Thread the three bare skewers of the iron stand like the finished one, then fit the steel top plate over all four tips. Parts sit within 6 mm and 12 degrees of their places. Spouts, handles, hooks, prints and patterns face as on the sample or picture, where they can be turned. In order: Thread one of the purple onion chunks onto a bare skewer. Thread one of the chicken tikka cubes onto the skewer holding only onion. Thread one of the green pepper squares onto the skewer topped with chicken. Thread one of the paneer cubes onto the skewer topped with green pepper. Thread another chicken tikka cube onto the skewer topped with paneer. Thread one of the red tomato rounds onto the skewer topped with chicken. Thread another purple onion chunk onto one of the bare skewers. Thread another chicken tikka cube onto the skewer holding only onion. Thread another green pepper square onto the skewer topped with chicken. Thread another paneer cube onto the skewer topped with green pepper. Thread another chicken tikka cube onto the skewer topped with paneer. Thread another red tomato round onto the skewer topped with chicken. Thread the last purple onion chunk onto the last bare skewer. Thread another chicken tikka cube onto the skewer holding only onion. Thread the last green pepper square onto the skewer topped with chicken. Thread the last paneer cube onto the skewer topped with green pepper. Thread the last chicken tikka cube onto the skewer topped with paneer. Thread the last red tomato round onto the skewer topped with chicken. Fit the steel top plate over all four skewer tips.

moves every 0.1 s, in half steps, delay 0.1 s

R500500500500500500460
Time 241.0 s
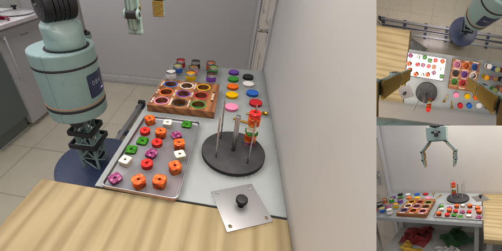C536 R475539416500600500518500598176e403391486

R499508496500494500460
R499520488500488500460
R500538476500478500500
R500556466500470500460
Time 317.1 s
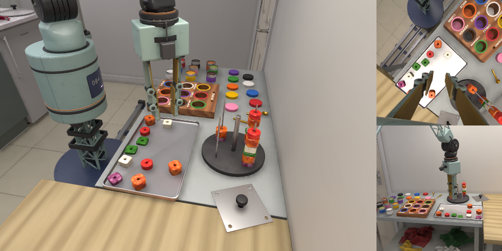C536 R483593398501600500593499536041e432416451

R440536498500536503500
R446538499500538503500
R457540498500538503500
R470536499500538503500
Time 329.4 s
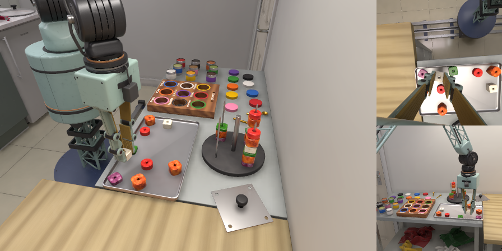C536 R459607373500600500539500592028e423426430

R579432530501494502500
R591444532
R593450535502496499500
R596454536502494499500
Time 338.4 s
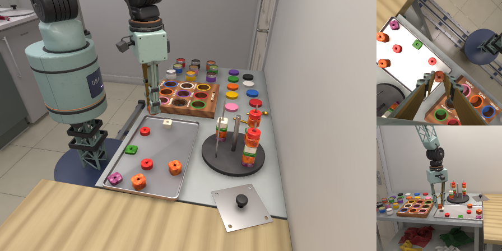C536 R476598420500600500466500594031e433412460

R590444464500530500500
R593448462499530498500
R596452463500530497500
R596452463500530497500
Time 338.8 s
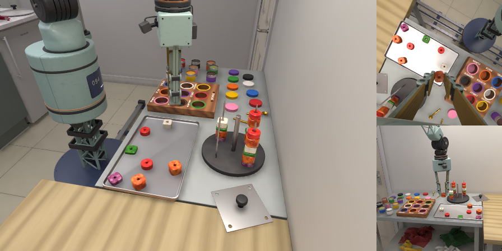C536 R493587413499600500485500599031e435412462

R597454461498530497500
R599458463498530497500
R596464463498530497500
R590468464498530497500
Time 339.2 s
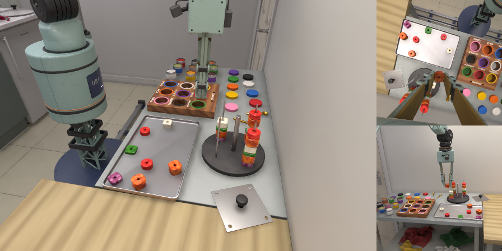C536 R516576405499600500511500599031e444418461

R569478474498526497500
R548490481498518497500
R526500489499510496500
R515506494
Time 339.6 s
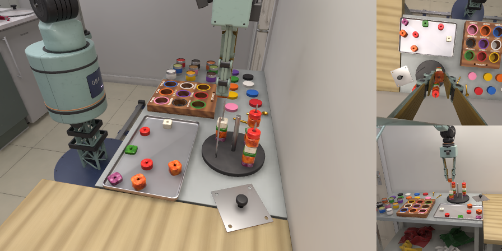C536 R527573400499600500525500597031e450423459

R506504498499502498500
hold
hold
hold
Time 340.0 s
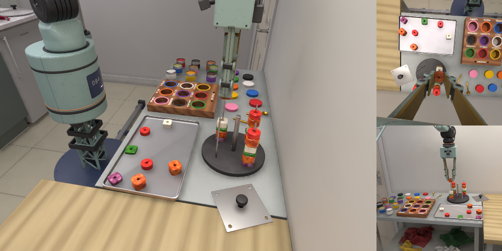C536 R528574400500600500526500597031e450423459

R498510501
R498518501
R500526500
R500528500
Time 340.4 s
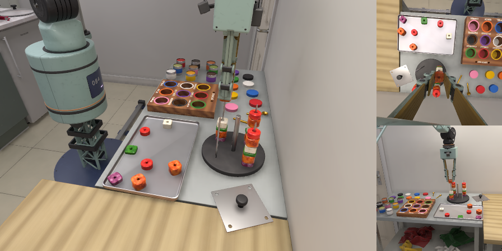C536 R528576400500600500526500597031e450424458

R500546500
R500566500
R500576500
R498566501
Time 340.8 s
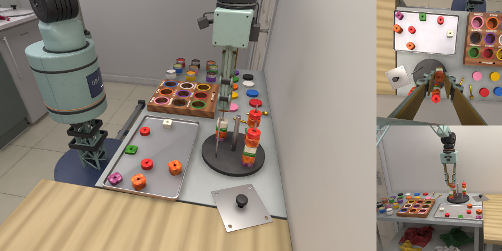C536 R528586400500600500526500597031e453427456

R498548501
R500528500
R500514500
hold
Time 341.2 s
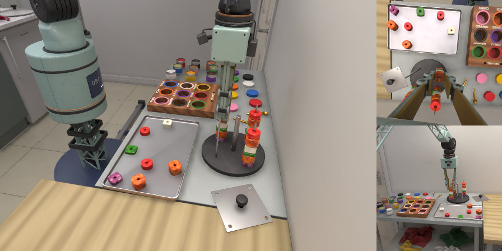C536 R528593400500600500526500597031e457431454

hold
R500506500500500500511
hold
hold
R500504500
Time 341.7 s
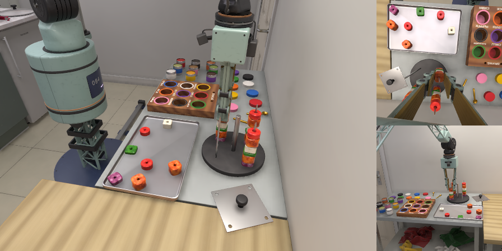C536 R528594400500600500526500597036e457431454

R500496500
R500480500
R500460500
R496444501
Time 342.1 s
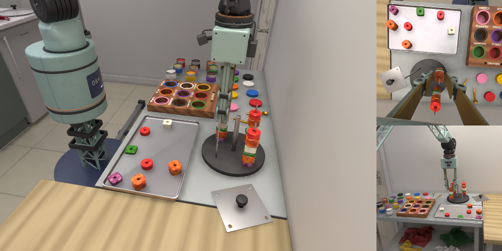C536 R528593400500600500526500597042e456431454

R491444501
R463466506
R434490510
R409508512
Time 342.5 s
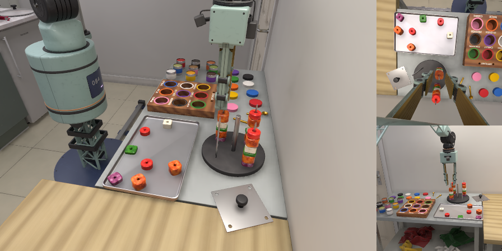C536 R525582401500600499526501597042e451425457

R400518514
R397524516
R397528516
R397532516502500503500
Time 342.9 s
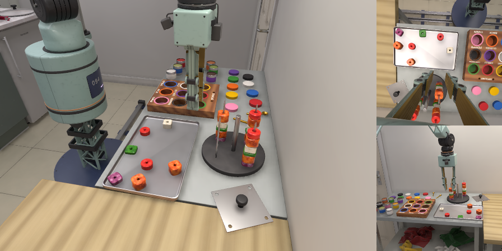C536 R504586403501600499526500597042e440417458

R398534515
R401540515
R405546515
R416554512
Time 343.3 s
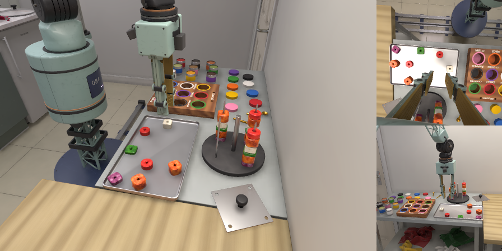C536 R479595407502600500526500597042e430413455

R429558510
R454550508
R476538504
R494524502
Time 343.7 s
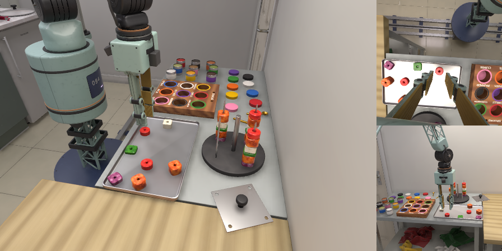C536 R467605409501600500526500597042e429416450

R498514501
hold
hold
hold
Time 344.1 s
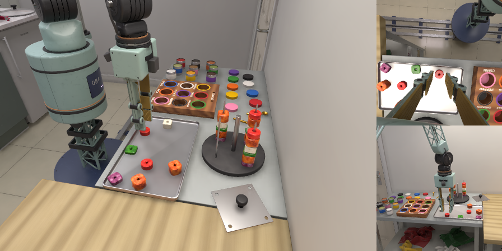C536 R466608409500600500526500597042e431418448

R500518500
R500536500
R502536499
R500522500
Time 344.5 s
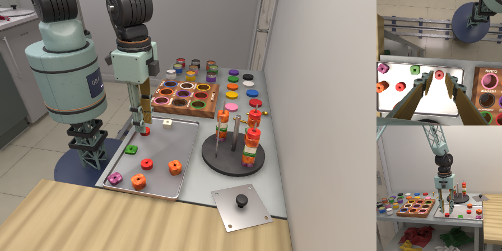C536 R466612409500600500526500597042e433420445

R500512500
hold
hold
R500498500500500500484
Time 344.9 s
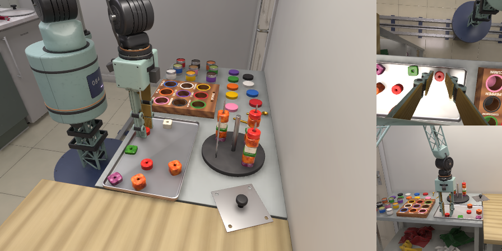C536 R466616409500600500526500597042e435423443

hold
hold
hold
hold
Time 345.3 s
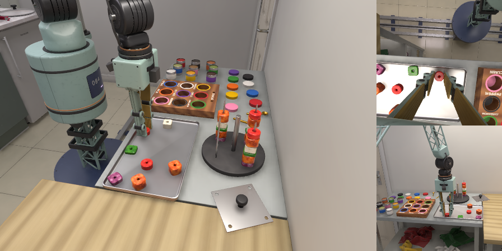C536 R466616409500600500526500597031e435423444

hold
hold
R498500501500500500497
hold
R500500500
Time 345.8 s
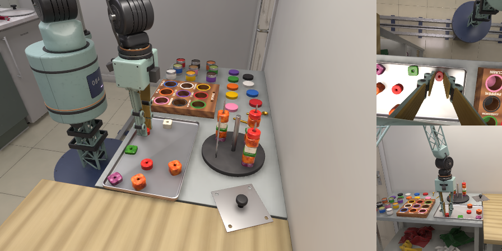C536 R466616409500600500526500597029e435423444

hold
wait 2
R502482499
R510462498
R535444495
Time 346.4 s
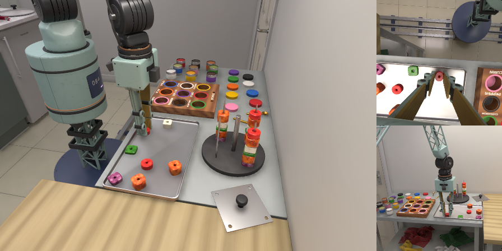C536 R466614409500600500526500597029e434422444

R562438491
R580434488
R586436487
R592440485
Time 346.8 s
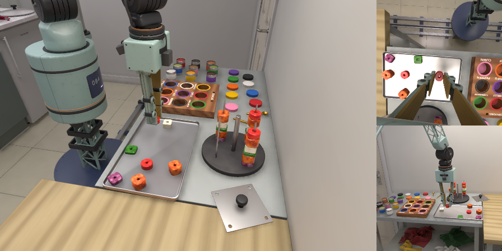C536 R477601407500600500526500597029e434417452

R593440486
R593440486
R595442485
R593446484
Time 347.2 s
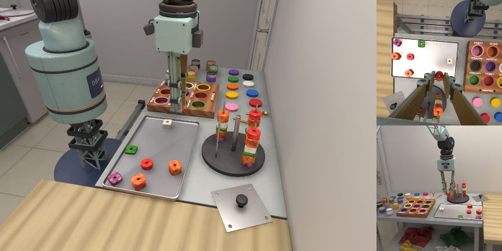C536 R497588405499600500526500597029e438416457

R596448484
R595454485
R589464487
R568480489
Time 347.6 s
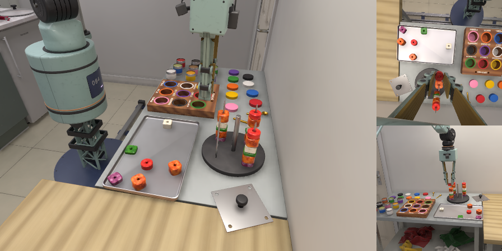C536 R517576402499600501526500597029e445420459

R546494492
R525506494
R510510498
hold
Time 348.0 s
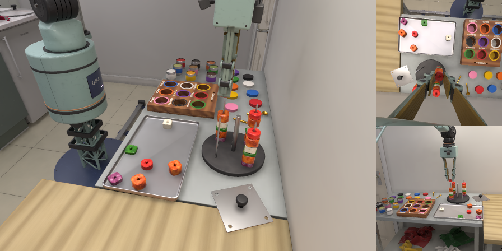C536 R528574400499600501526500597029e451424458

hold
R500500500499500498500
hold
R500502500
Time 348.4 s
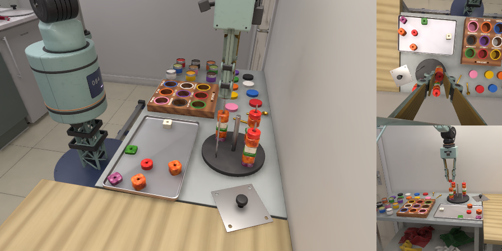C536 R528575400500600500526500597029e450423459

R500510497
R500518497
R500526500
R500530500
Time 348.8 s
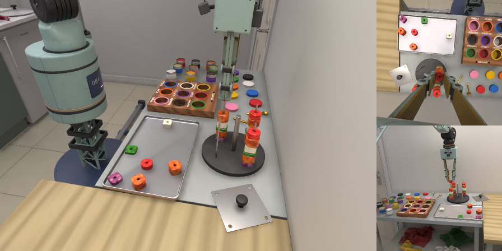C536 R528577400500600500526500597029e451424458

R500542500
R500552500
R500542500
R500524500
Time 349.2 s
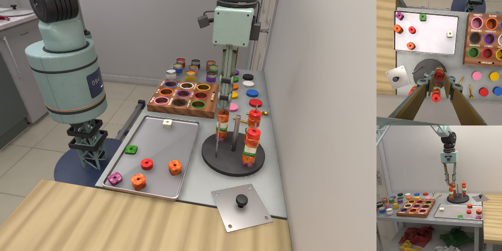C536 R528586400500600500526500597029e454429455

R499510498
hold
R500502500
hold
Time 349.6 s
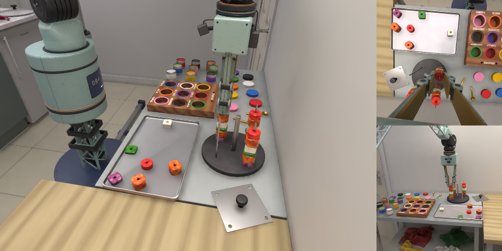C536 R528588400500600500526500597029e455429455

R500502500500500500513
hold
hold
hold
hold
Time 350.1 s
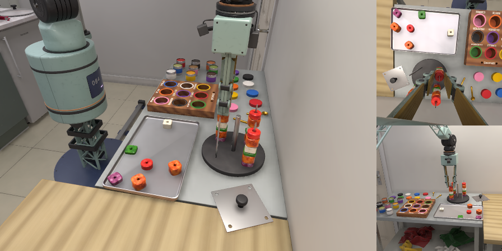C536 R528588400500600500526500597041e455429455

hold
R500496500500500500495
R500480500500498500500
R496460498500494500500
R483448490500484500500
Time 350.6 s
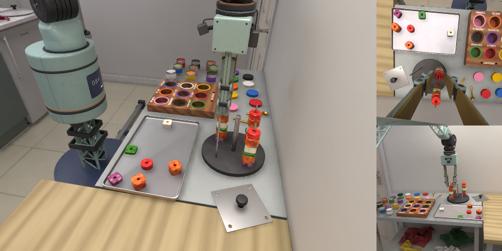C536 R528585400500600500525500597037e453427456

R465452481500474500500
R438470467500470500500
R416492456501470502500
R407510450501470502500
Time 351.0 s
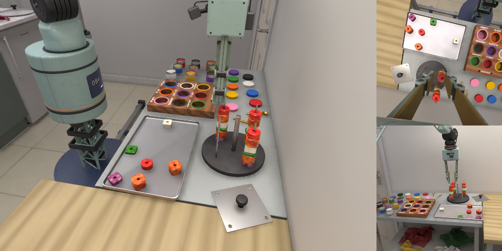C536 R521577396500600500509500600037e447422456

R407520450501470502500
R410526451498468501500
R409530449498468501505
R408534452500470503500
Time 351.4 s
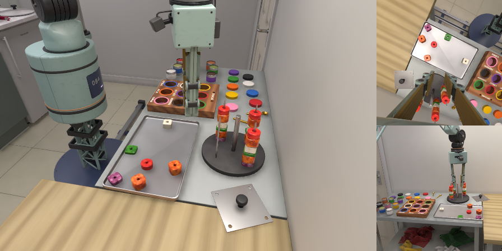C536 R498582384501600500482500598037e434420447

R411536452500470503500
R412540454498468504500
R412542454498468504500
R415548455498470501500
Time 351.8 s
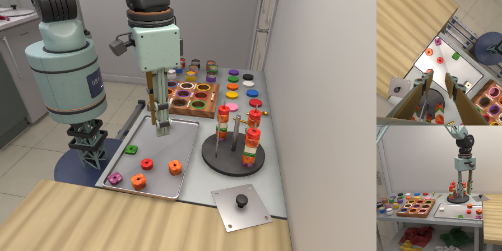C536 R479589373501600501459500591042e427422438

R418550455498470501500
R425554459497470502500
R440558466497470502500
R461550479498474504500
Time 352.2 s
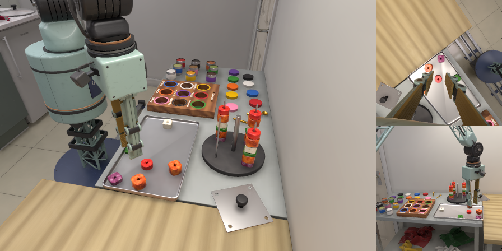C536 R464599365501600501442500581042e422425430

R479536490498482504500
R493522497498490501500
R496514498498496501500
hold
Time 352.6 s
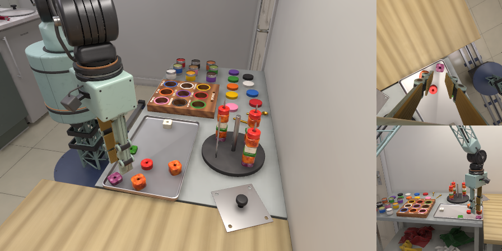C536 R458608362501600501430500572042e421430424

hold
hold
R501520502500502500495
R503538500
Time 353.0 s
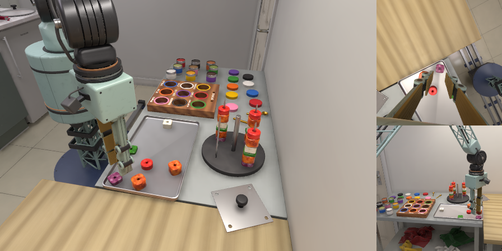C536 R458608362500600500430500572042e421430424

R502540499
R500528500
R500514500
hold
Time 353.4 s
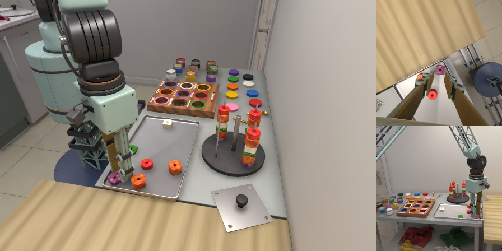C536 R458616362500600500431500572037e424435420

hold
R500500500500500500491
hold
hold
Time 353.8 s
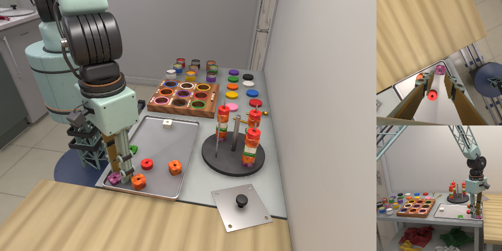C536 R458616362500600500431500572037e424435420

hold
R500500500500500500497
hold
hold
R507500507
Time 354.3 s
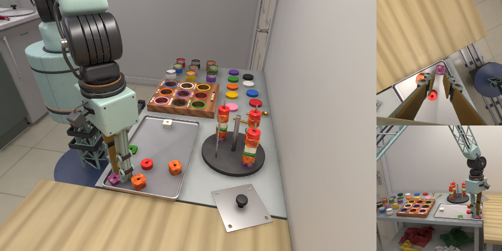C536 R458616362500600500431500572028e424435420

R515498514
R517498517
R515500514500500500509
R510502508
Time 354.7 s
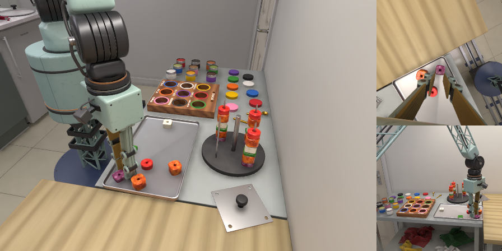C536 R461616365500600500431500572028e426435421

hold
R500500500
hold
R493500493
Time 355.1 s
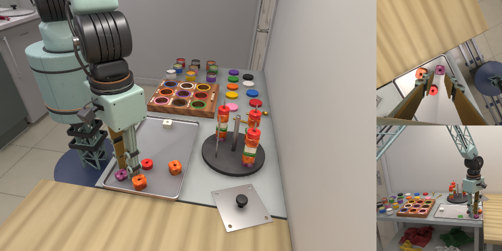C536 R462617365500600500431500572037e426435422

R485500486
R481500484
R485500486
R492500491
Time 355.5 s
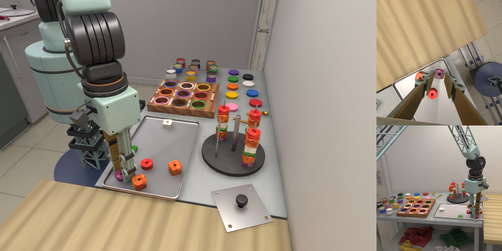C536 R458616362500600501431500572037e424435420

hold
hold
R498500501498500501490
hold
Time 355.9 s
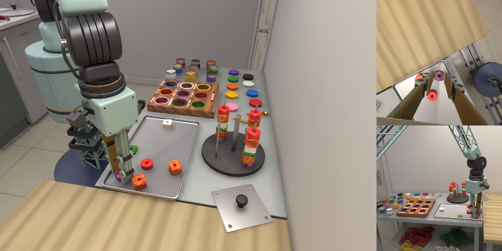C536 R458617362500600500431500572037e424435420

hold
hold
R502500499500500500495
hold
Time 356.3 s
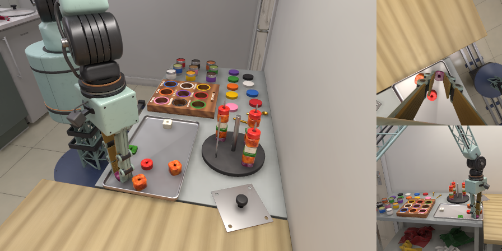C536 R458616362500600500431500572029e424435420

R500500500
hold
hold
R500480500
R503460500500502500500
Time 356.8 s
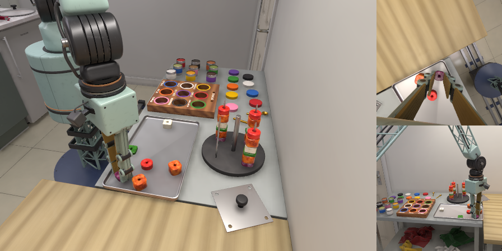C536 R458615362500600500431500572029e424434421

R512440504500510500500
R529432507500518500500
R554432514501526502500
R574438519503534500500
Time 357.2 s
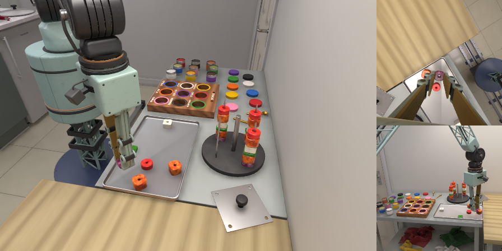C536 R462603363500600499438501579029e422428426

R587446520503538500500
R590450520502538499500
R594454523499536498500
R592458524500536497500
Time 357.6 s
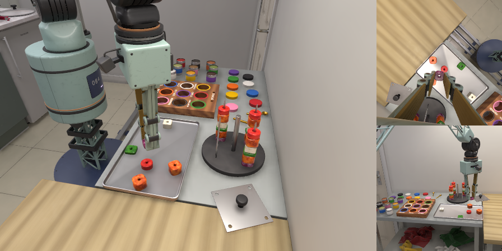C536 R483590368499600500465500594029e431425437

R592458524500538497500
R593460521500538497500
R594462523500538497500
R594464523500538497500
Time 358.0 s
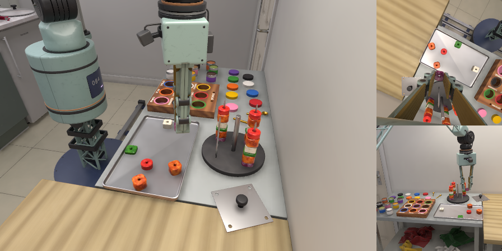C536 R500582372499600500490500600029e437425441

R588468522500536497500
R581474519500536497500
R562486515500530497500
R541494510500522497500
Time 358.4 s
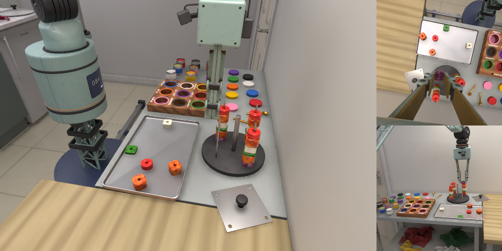C536 R520575377499600500520500598029e447429446

R521502505500512497500
R508502501
R503502500
hold
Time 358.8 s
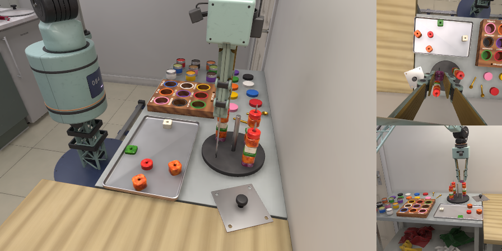C536 R523576378500600500525500597029e449430446

R500500500
R500500500500502500500
hold
R500500500500500500500
R500502500
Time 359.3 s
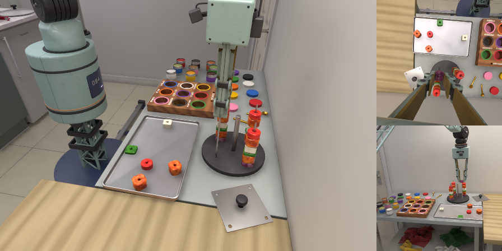C536 R523575378500600500526500597029e448430446

R499510498
R499518498
R502524499
R502528499
